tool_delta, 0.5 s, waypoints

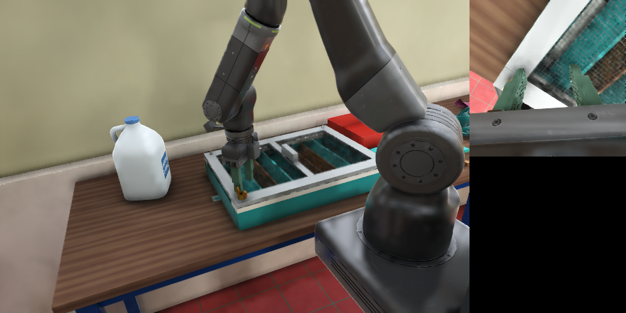R -17 438 720, 0 100 0, 46 1 89, 52. Base. Camera 533, -4 45 89, 100 9 0

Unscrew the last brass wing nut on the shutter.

R497462499499500473500 B500500500
